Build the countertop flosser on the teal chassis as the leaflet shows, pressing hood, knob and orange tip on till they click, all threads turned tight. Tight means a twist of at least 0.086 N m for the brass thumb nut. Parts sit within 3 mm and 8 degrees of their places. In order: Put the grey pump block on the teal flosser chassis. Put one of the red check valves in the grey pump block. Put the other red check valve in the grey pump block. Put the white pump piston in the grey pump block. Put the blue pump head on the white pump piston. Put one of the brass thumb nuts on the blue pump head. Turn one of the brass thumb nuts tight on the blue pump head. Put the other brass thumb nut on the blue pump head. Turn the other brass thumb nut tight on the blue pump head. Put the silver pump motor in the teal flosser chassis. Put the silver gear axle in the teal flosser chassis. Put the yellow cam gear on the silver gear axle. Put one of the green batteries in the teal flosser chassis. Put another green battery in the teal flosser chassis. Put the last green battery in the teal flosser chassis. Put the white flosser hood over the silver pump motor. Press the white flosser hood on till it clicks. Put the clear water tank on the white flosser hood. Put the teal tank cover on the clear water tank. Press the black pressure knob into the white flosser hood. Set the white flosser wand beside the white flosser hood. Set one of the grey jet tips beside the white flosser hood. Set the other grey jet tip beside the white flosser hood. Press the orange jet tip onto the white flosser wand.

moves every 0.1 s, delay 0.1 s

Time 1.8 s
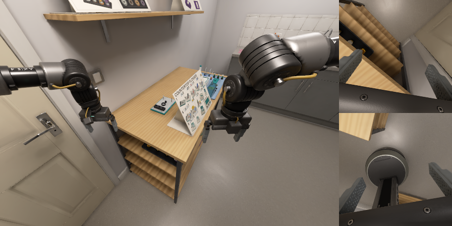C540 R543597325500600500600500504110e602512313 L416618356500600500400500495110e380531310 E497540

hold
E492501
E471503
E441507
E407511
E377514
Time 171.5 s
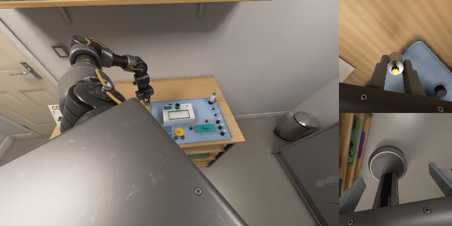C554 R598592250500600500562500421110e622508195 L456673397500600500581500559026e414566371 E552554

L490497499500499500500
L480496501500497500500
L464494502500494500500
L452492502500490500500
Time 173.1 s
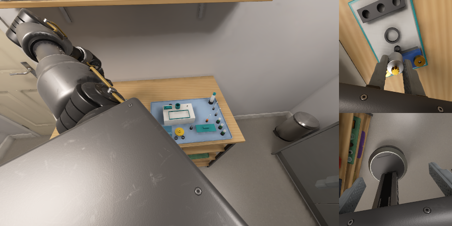C554 R599592250500600500562500421110e623508195 L391663400500600500544500590026e395545357 E552554

L484517500
L493516500500499500500
L498510499
hold
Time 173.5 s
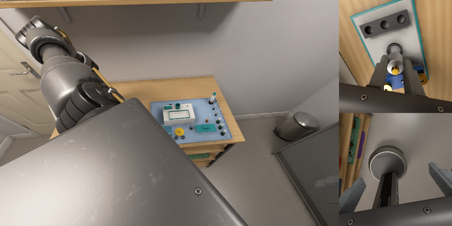C554 R599592250500600500562500421110e623508195 L385669400500600500541500591026e396550359 E552554

hold
hold
hold
L501507500
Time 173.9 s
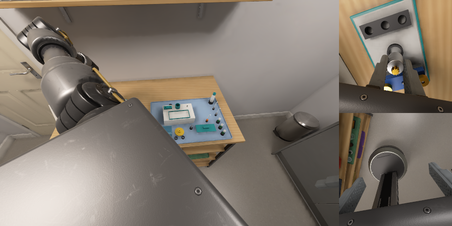C554 R598592250500600500562500421110e623508195 L385669400500600500541500591026e397550360 E552554

L501514500
L501519499
L501517499
L501513499
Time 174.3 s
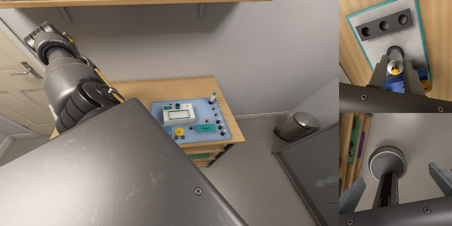C554 R598592250500600500562500421110e623508195 L385674400500600500541500591026e398553361 E552554

L501510499
L499508500
L500508500
hold
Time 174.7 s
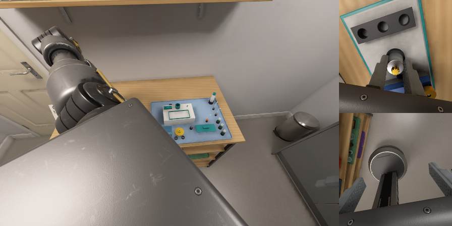C554 R598592250500600500562500421110e623508195 L385678400500600500541500591026e400557363 E552554

hold
L500501500
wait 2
L500501500500500500512
hold
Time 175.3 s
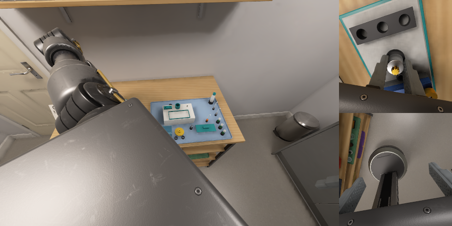C554 R598592250500600500562500421110e623508195 L385679400500600500541500591026e400558363 E552554

hold
hold
L500494500
L500483499
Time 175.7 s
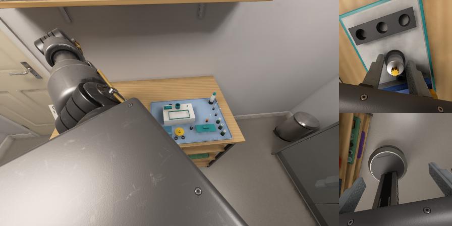C554 R599592250500600500562500421110e623508195 L385679400500600500541500591038e401558363 E552554

L500470500
L501460499e482473484
L507459499500500500483e483473483
L518467497
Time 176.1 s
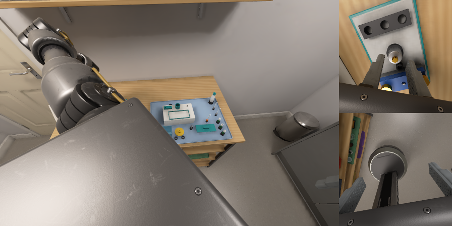C554 R598592250500600500562500421110e623508195 L385668400500600500541500591038e397551359 E552554

L531479496500499500500
L546489495499497500500
L557497494499495500500
L561500493499494500500
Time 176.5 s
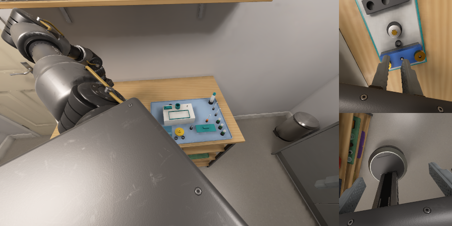C554 R599593250500600500562500421110e623508195 L398661398500600500538500592021e393544356 E552554

L562501493500494500500
L562500492500494499500
L562501491500494499500
L562501491500494500500
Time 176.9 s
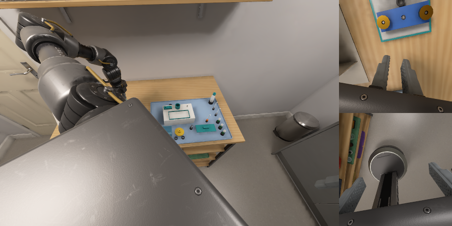C554 R598593250500600500562500421110e623508195 L421661395500600500531500595021e396547358 E552554

L562501490500494500500
L561501488500493500500
L560501485500493500500
L559501483500494500500
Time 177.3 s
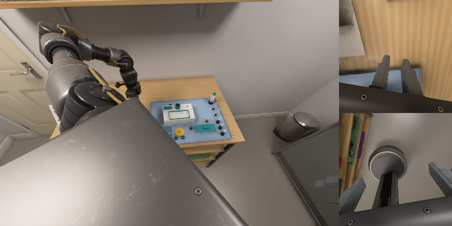C554 R598593250500600500562500421110e623508195 L444661391500600501522499597021e402554364 E552554

L559500482499494500500
L560500481500494500500
L559501479500493500500
L558501477500494500500
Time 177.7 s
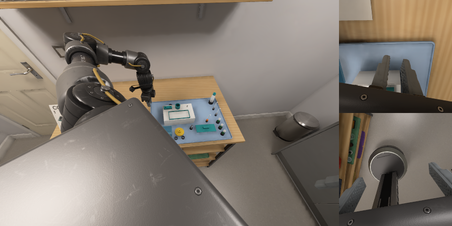C554 R599593250500600500562500421110e623508195 L467661384500600500515500599021e413563371 E552554

L557501475499494500500
L556501474500494500500e549518516
L557501472500493500500e555509517
L556500472500493500500e560503515
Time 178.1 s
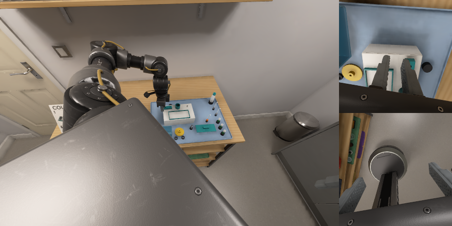C554 R599592250500600500562500421110e623508195 L488662375500600500506500600021e429572377 E552554

L555500472500494500500e562497513
L555500471500494500500e565492510
L555500471500494500500e569489506
L555500471499494500500e569489501
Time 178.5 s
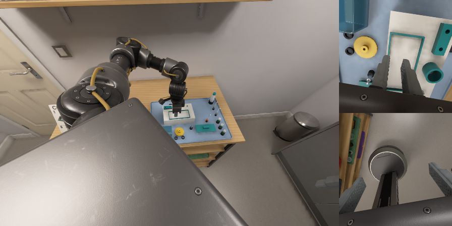C554 R598592250500600500562500421110e623508195 L509662364500600501498499600021e453572382 E552554

L552502472499495500500e567490496
L547505475500496500500e560495492
L536509480e545502491
L521513489
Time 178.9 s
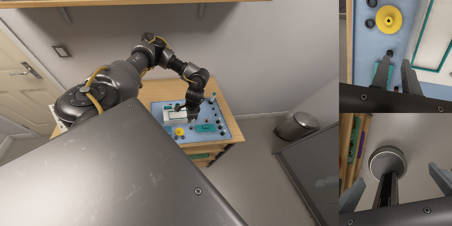C554 R598592250500600500562500421110e623508195 L528663354500600500491500600021e478568381 E552554

L508513496
hold
hold
hold
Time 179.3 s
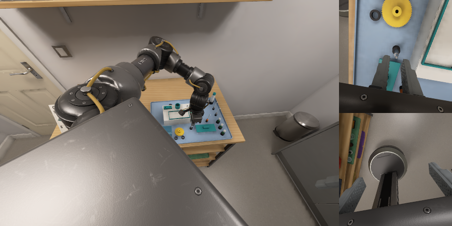C554 R598592250500600500562500421110e623508195 L532667352500600500491500600021e485571379 E552554

L500500499
hold
hold
L500508502500499500500
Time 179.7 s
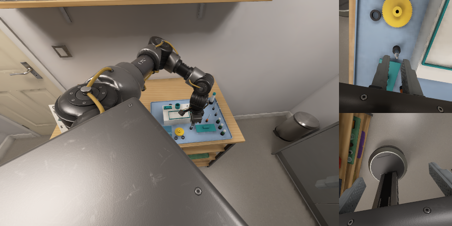C554 R598592250500600500562500421110e623508195 L532667352500600500491500600021e484571379 E552554

L500517503
L500529503
L501534501
L501530500
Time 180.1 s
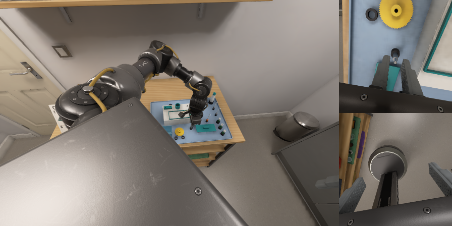C554 R598592250500600500562500421110e623508195 L532674353499600500490500600021e485575378 E552554

L500520500
L500510500
hold
hold
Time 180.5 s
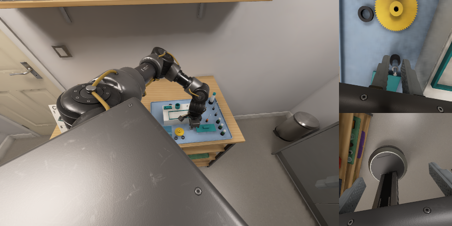C554 R598592250500600500562500421110e623508195 L532681353500600500490500600021e486580376 E552554

L500500500500500500486
hold
hold
hold
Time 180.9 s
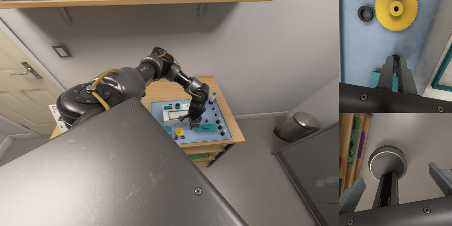C554 R598592250500600500562500421110e623508195 L532681353500600500490500600009e486580376 E552554

hold
L500500500500500500496
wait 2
L500489500
L499478500
L498464501e494476508
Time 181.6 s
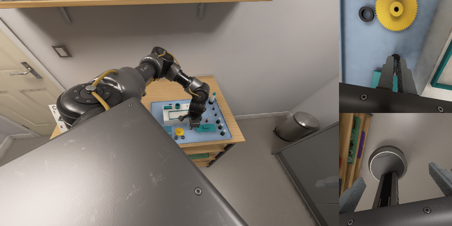C554 R598592250500600500562500421110e623508195 L532679353500600500490500600009e485580376 E552554

L496459502e494472508
L492459504e488472509
L486465507e481476509
L478472512e473480509
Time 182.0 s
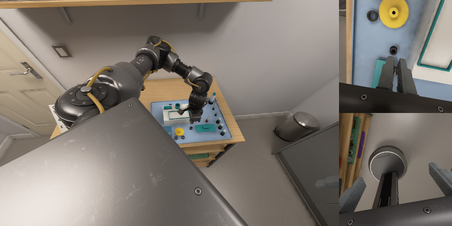C554 R598592250500600500562500421110e623508195 L530665354500600500490500600009e483571380 E552554

L471479516e467484508
L463487521e458489507
L457493524e449491506
L452498527e444494503
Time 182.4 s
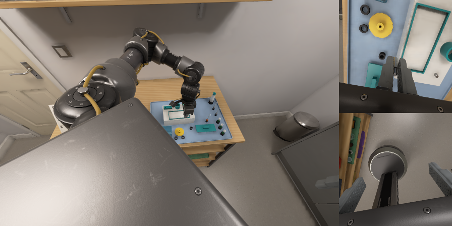C554 R598592250500600500562500421110e623508195 L519657361500600500490500600009e471564383 E552554

L448500528e441496499
L447501529500499500500e439494496
L446502530
L445502529
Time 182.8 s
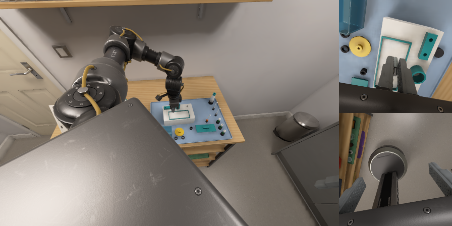C554 R598592250500600500562500421110e623508195 L499658371500600500490500599009e449562383 E552554

L445501528
L444501527
L444502525
L443502523
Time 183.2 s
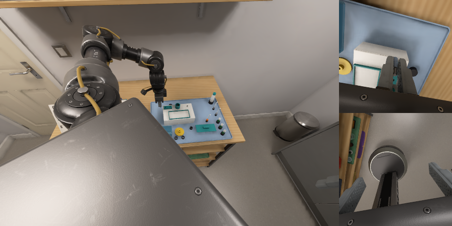C554 R599592250500600500562500421110e623508195 L479658382500600500490500599009e428560378 E552554

L443502521
L442501520
L441501518501499500500
L440502516
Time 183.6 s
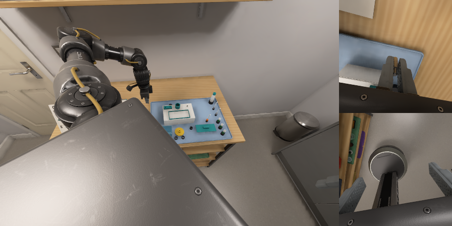C554 R598592250500600500562500421110e623508195 L457659390500600500490500599009e411559370 E552554

L440502514
L440502512
L439502510e475496478
L439502509e478497477
